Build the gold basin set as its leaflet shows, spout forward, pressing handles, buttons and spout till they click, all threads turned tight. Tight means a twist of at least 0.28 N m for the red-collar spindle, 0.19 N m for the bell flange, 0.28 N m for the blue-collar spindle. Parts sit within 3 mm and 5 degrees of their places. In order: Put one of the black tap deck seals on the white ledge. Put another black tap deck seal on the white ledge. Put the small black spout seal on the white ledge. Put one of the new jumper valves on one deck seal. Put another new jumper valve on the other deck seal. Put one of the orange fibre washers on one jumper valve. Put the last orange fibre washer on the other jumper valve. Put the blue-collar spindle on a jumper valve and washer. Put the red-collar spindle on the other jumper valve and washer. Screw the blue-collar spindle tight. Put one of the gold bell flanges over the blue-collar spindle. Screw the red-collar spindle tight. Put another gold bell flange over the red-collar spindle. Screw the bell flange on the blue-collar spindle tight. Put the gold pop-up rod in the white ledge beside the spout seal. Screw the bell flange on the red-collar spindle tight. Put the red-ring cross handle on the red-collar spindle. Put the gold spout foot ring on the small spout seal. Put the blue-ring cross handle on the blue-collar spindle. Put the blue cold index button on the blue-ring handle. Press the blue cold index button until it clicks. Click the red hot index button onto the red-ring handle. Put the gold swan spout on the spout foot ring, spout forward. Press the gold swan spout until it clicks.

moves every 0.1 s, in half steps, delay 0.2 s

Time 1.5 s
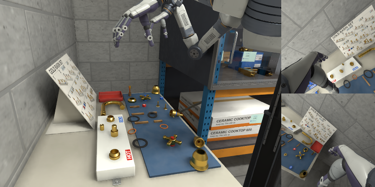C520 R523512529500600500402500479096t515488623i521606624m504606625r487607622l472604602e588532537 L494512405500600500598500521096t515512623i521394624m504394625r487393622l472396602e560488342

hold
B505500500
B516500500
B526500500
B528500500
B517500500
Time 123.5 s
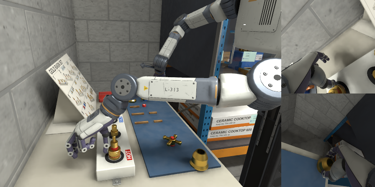C520 R526594529500600500505500600041t515518624i524573625m507573625r490543556l478542551e566495552 L465585361500600500598500520070t515491625i524406626m506406626r490460566l479461560e569528345

L537502501t500511499
L530504487t498509499
L521502476t496507499
L508502470t495503499
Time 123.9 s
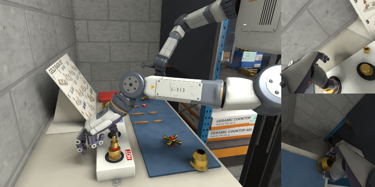C520 R526594529500600500505500600041t516518624i524573625m507573625r490543556l478542551e566495552 L470586364500600500598500521081t524502625i524406626m506406626r490460566l479461560e573531344

L498500466t494499500
Rt501522495 L493500472t493495500
L490500481t492493501
Lt491490501
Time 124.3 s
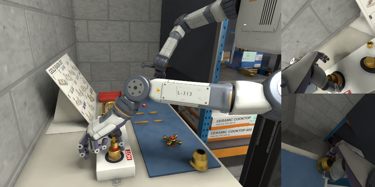C520 R526594530500600500505500600041t516518624i524573625m507573625r490543556l478542551e566495552 L473586359501600500598499521089t523510623i524406626m506406626r490460566l479461560e576532340

Lt493489501
Lt496489501
Lt500491501
L495496503t503493501
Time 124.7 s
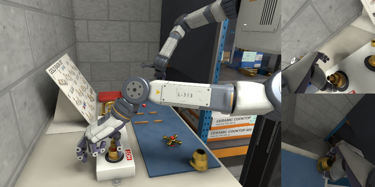C520 R526594529500600500505500600041t515518624i524573625m507573625r490543556l478542551e566495552 L472586357501600500598499520082t509503623i524406626m506406626r490460566l479461560e575532339

L482496500t505494501
L467496500t507494501
L461496511t508495501
L468500527t509497501
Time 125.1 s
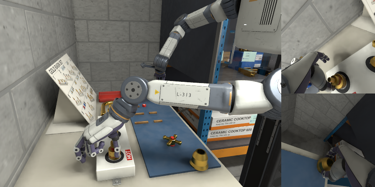C520 R526594529500600500505500600041t515518624i524573625m507573625r490543556l478542551e566495552 L470586356501600499598500520079t508500623i524406626m506406626r490460566l479461560e575531340

L482500541t510499501
L500500545t511501501
L508502536t512506501
L508502518t509511500
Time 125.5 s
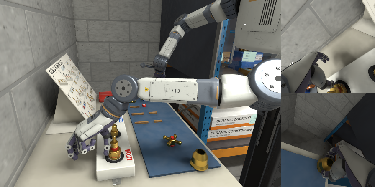C520 R526594529500600500505500600041t515518624i524573625m507573625r490543556l478542551e566495552 L465586360500600500598500520069t511490624i524406626m506406626r490460566l479461560e569528344

Lt504512500
Lt500510499
Lt498509499
L500500506t493501499i500504500m500504500
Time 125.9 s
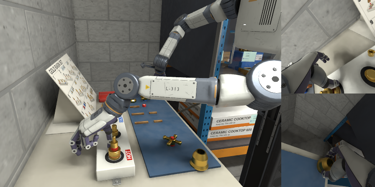C520 R526594529500600500505500600041t515518624i524573625m507573625r490543556l478542551e566495552 L466586364500600500598500521077t524498625i524406626m506406626r490460566l479461560e570529346

L501500517t492498499
L514500523i500504500m500505500e505504497
L534500519t496496500i500503500
L546500506t499494500m500503499
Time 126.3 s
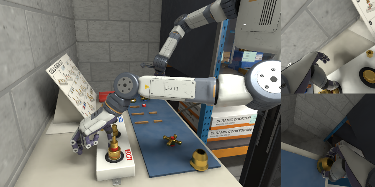C520 R526594529500600500505500600041t515518624i524573625m507573625r490543556l478542551e566495552 L466586365500600500598500521074t518498625i524409626m506409626r490460566l479461560e569529347

L548500489t499498500m500501500
L541500478500492500500t500494500i500502500m500503500l500500499
L535500473500476500500t499496500i500504500m500505500l500501500
L526500477500464500500t500501500
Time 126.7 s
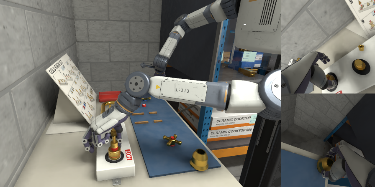C520 R526594529500600500505500600041t515518624i524573625m507573625r490543556l478542551e566495552 L474586366500600500598500521067t516494624i524412626m506412625r490460566l479461560e575533342

L516500488500458500500i500504500m500505500
L510500498500456500500t500503500i500504500m500504500
L506502503500456500500i500504500
L504500501500458500500t500496500i500501500l500499500
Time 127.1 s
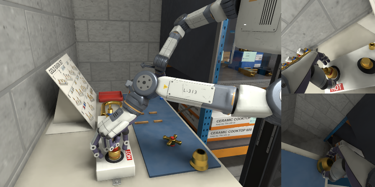C520 R526594529500600500505500600041t515518624i524573625m507573625r490543556l478542551e566495552 L479586362500600500590500543061t515493624i524416626m506418625r490460566l479461560e580536342

L504500501500458500500t500487499i500504499m500505499r500500498l500499498
L503500500500458500500t500495500i500505500m500505500r500500501l501500500
L500500500499458499500t500495500i500505500r500500501
L501500501499458499500t500496500i500505500m501504500l500500501
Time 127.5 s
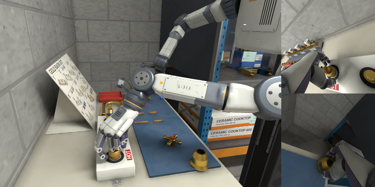C520 R526594529500600500505500600041t515518624i524573625m507573625r490543556l478542551e566495552 L480586363499600500571500571047t515485624i524422625m506424625r490460565l479461559e577538351

L502500504500458500500t500496500i500505500m501504500e475486534
L503500503500466500500t500496500i500505500m500505500
L501500501t500496500i500505500m500504500
Lt500496500i500505500m500505500
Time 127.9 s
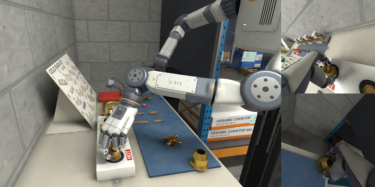C520 R526594529500600500505500600041t515518624i524573625m507573625r490543556l478542551e566495552 L480586363500600500551500586040t515482624i524427625m507428625r490460566l478461560e573536356

Lt500496500i500505500m500502500
Lt500496500i500502500m500499500
Lt500499500i500499500
Lt500493499i499504499m500505499r500500499l501500499
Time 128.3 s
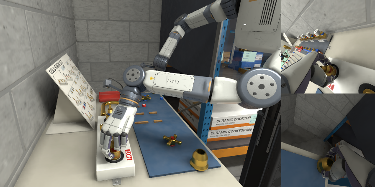C520 R526594529500600500505500600041t515518624i524573625m507573625r490543556l478542551e566495552 L480586363500600500547500588032t515478624i524432626m506431625r490460566l478461560e572535358

Lt501485497i499509498m499509498r500500497l501500497
Lt501479494i499513496m499512496
Rt500522495 Lt502476493i498514496m499513495r500500497
L500500500500506500500t503467487i497518494m500517493r500500497l501500498
L500500500500514500500t503466487i497518494m500517493l501500498
